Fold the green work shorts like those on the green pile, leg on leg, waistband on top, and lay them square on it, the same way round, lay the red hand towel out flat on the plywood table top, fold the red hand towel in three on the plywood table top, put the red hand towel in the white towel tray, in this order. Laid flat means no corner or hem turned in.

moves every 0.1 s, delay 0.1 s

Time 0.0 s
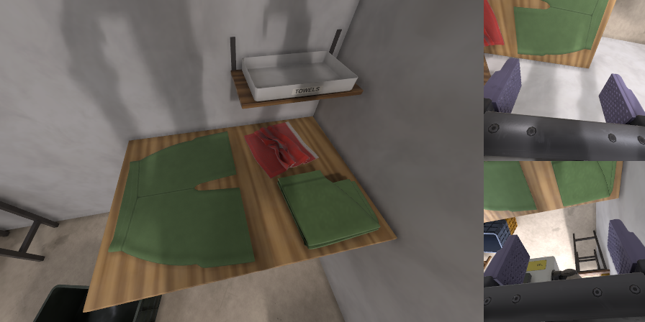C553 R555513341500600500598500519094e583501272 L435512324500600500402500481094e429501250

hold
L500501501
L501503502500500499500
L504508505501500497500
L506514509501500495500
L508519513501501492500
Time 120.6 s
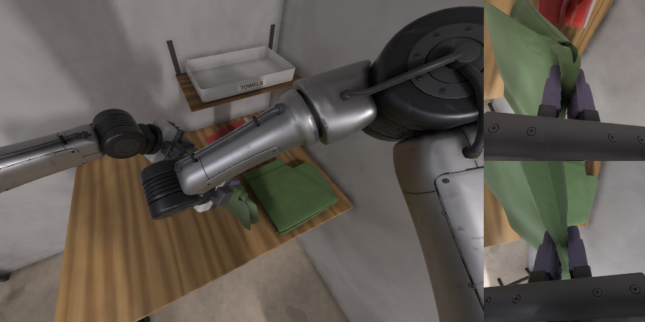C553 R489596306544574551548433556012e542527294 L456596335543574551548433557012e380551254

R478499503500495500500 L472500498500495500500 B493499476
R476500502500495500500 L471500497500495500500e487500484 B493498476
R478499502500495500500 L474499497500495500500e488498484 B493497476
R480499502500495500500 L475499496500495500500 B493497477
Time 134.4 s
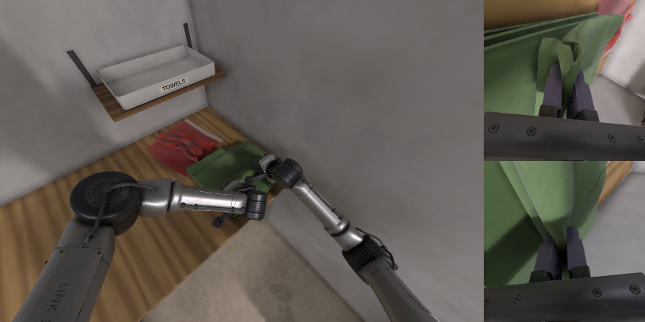C553 R517648354457563565456423546010e590643269 L484648325447564555456423547010e437582285

R509510491 L509510490
R509510491e507505489 L509510490
R508509491e506505489 L508509491
R508508491 L507508491
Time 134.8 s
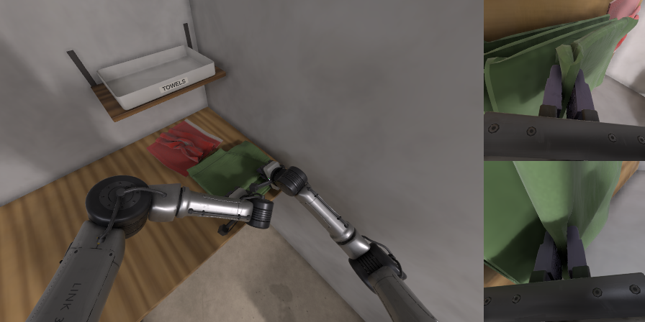C553 R520652351457563565456423546011e594645264 L488652321447564555456423546010e440585285

R507508492499500499500 L507507492
R504504495 L504506495
hold
R502502498
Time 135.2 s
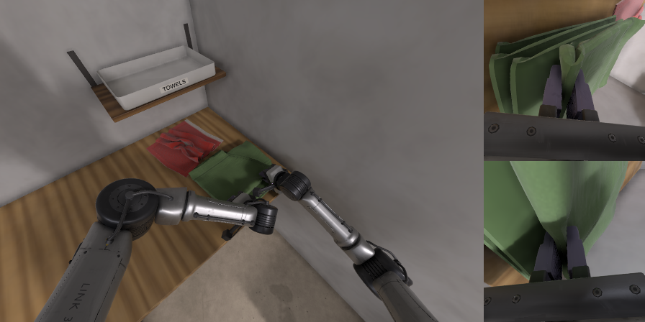C553 R522653349457563565456423546010e596646262 L490654319447564555456423546010e442587284

hold
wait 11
R505502495 L504500494
R508501491 L508500491
R510501489 L510500490
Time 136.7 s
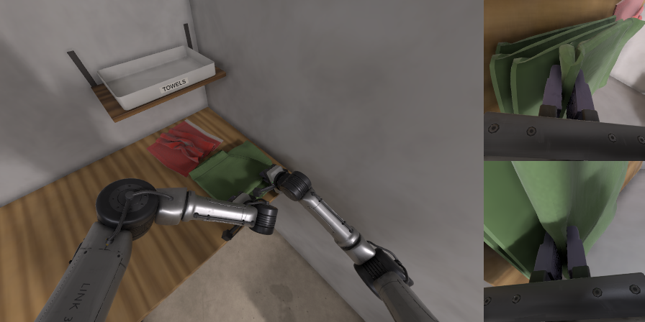C553 R523653348457563565456423546010e598646261 L490653318447564555456423546010e443587284

R509501490 L508499490
R507501492 L506499492
R505499494 L505499494
R504498497 L504498496
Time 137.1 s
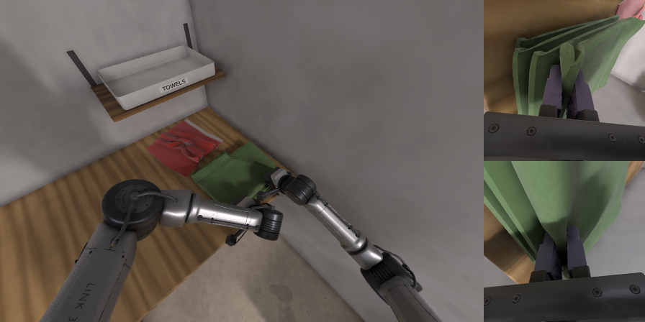C553 R526653345457564564455423546011e601645259 L493653315447564555456423547010e445588284

R503498498 L502498497
L501499499
hold
hold
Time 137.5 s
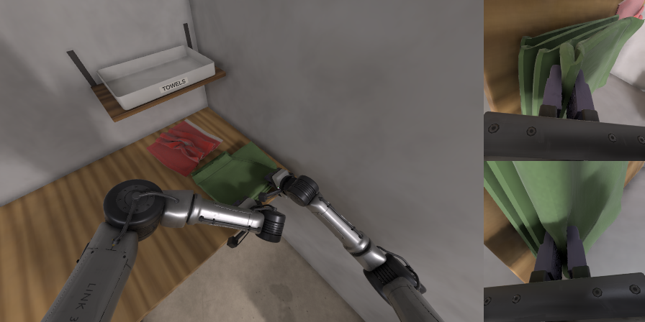C553 R526652344457564564455423546011e602645258 L494652314447564555456423547010e445588284

R500499501500500500509 L500498500500500499510
R499497501500500500510 L499497501
R499496502 L498497502
R498496502500500500514 L498497502500499500520
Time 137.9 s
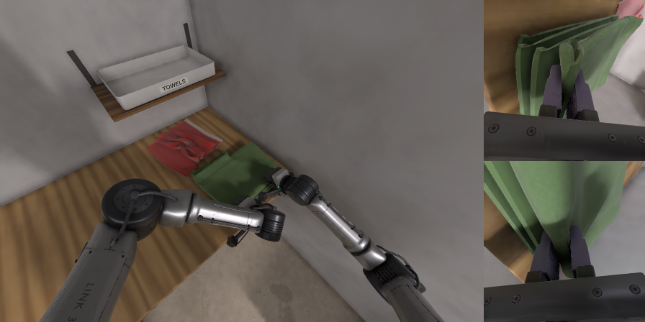C553 R526651344457564564455423546021e602645259 L494651314447565555455424547010e444587285

R498497502 L498497502
R498498502 L498498502
hold
hold
